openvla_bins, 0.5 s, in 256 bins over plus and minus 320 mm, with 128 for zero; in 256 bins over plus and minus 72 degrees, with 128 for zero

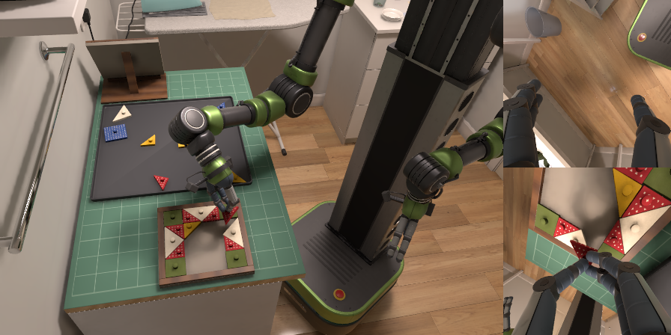R -63 99 978, 18 77 61, -67 -35 65, 0, tips 0 -6 145, 12 7 147, -12 3 146. L 400 201 1002, -16 92 37, 53 -23 82, 126, tips 0 75 145, 12 -74 147, -12 -74 147. Base. Camera 870, 5 -68 -73

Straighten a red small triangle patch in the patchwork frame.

127 133 130 135 128 139 0 128 128 128 128 128 128 128 128 128 128 128 128 128 128 128 255 128 128 128 128 128 128 128 128 128 128 128 128
